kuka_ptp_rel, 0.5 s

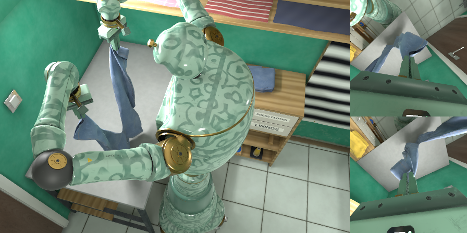R joints 130 44 -110 113 -97 104 -133, 380 -192 684, 7 0 -100, 27 96 2, 3. L joints 127 37 -106 112 148 -102 53, 374 144 679, 5 0 -100, 76 65 4, 3. Torso joints 659. Base. Camera -107 565 1501, 17 -51 -84, -96 -28 -2

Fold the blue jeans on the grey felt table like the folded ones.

R: PTP_REL {A1 -7.61, A2 -2.73, A3 -1.88, A4 -5.72, A5 -6.98, A6 -9.63, A7 2.19}
R: GRIP(0.0)
L: PTP_REL {A1 -9.13, A2 -1.72, A3 0.03, A4 -5.66, A5 -15.42, A6 5.59, A7 -4.72}
L: GRIP(0.0)
